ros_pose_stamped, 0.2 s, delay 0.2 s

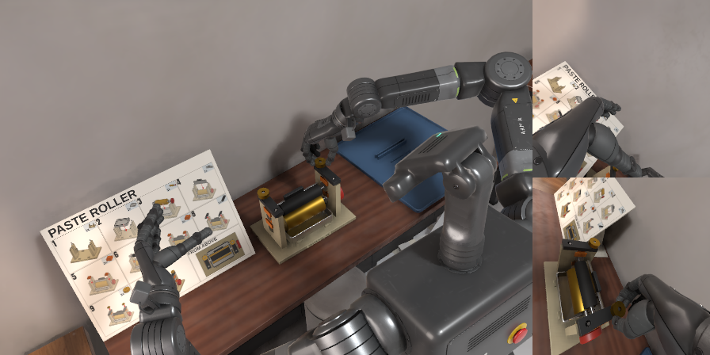R 510 -52 164, 0 0 -100, 73 68 -1, 21, tips 13 29 124, 21 67 125, 4 64 125, -13 60 122, -27 62 110. L 355 365 361, 47 -88 6, -88 -47 -3, 96, tips 15 12 123, 21 -106 124, 4 -106 125, -13 -107 122, -28 -104 102. Base. Camera -253 456 1002, 66 -30 -69, -51 -85 -11
right_pose: {position: {x: 0.5102, y: -0.0516, z: 0.1643}, orientation: {x: -0.399, y: -0.917, z: 0.003, w: 0.001}}
right_gripper: {position: 0.0212}
right_thumb: {thumb_x: 0.0133, thumb_y: 0.0290, thumb_z: 0.1240}
right_index: {index_x: 0.0207, index_y: 0.0665, index_z: 0.1253}
right_middle: {middle_x: 0.0043, middle_y: 0.0639, middle_z: 0.1250}
right_ring: {ring_x: -0.0129, ring_y: 0.0604, ring_z: 0.1219}
right_little: {little_x: -0.0274, little_y: 0.0625, little_z: 0.1096}
left_pose: {position: {x: 0.3551, y: 0.3654, z: 0.3608}, orientation: {x: 0.581, y: -0.361, z: 0.630, w: 0.368}}
left_gripper: {position: 0.0960}
left_thumb: {thumb_x: 0.0150, thumb_y: 0.0120, thumb_z: 0.1231}
left_index: {index_x: 0.0211, index_y: -0.1056, index_z: 0.1242}
left_middle: {middle_x: 0.0040, middle_y: -0.1062, middle_z: 0.1253}
left_ring: {ring_x: -0.0126, ring_y: -0.1069, ring_z: 0.1215}
left_little: {little_x: -0.0281, little_y: -0.1044, little_z: 0.1022}
base: {forward: 0.0000, left: 0.0000, turn_left: 0.000}

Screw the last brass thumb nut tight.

right_pose: {position: {x: 0.5103, y: -0.0488, z: 0.1644}, orientation: {x: -0.731, y: -0.682, z: 0.004, w: 0.001}}
right_gripper: {position: 0.0067}
right_thumb: {thumb_x: 0.0182, thumb_y: 0.0410, thumb_z: 0.1210}
right_index: {index_x: 0.0203, index_y: 0.0603, index_z: 0.1233}
right_middle: {middle_x: 0.0046, middle_y: 0.0597, middle_z: 0.1234}
right_ring: {ring_x: -0.0129, ring_y: 0.0603, ring_z: 0.1220}
right_little: {little_x: -0.0274, little_y: 0.0624, little_z: 0.1096}
left_pose: {position: {x: 0.3549, y: 0.3657, z: 0.3606}, orientation: {x: 0.581, y: -0.361, z: 0.630, w: 0.367}}
base: {forward: -0.0001, left: 0.0000, turn_left: 0.000}
